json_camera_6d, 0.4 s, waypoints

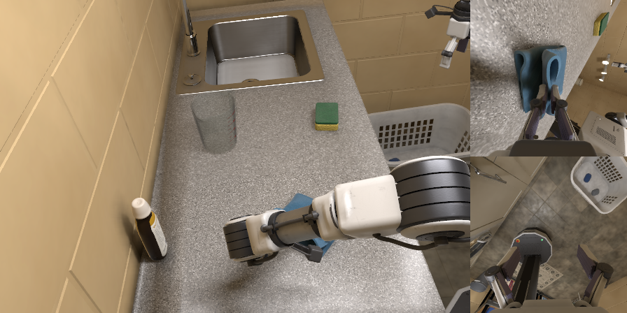R 635 -284 1215, 12 72 69, 69 -55 46, 96. L 137 151 901, 55 4 84, 33 -93 -17, 6. Camera 803, -11 -72 -69
{"right": {"position": [0.635, -0.284, 1.215], "rotation": [-0.711, -0.424, 0.562, 0.694, -0.553, 0.461], "gripper": 0.096}, "left": {"position": [0.137, 0.151, 0.901], "rotation": [-0.769, -0.374, 0.519, 0.335, -0.926, -0.173], "gripper": 0.006}}

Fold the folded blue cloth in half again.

{"right": {"position": [0.635, -0.284, 1.215], "rotation": [-0.711, -0.424, 0.562, 0.694, -0.554, 0.460], "gripper": 0.096}, "left": {"position": [0.135, 0.175, 0.915], "rotation": [-0.770, -0.375, 0.517, 0.336, -0.926, -0.172], "gripper": 0.006}}
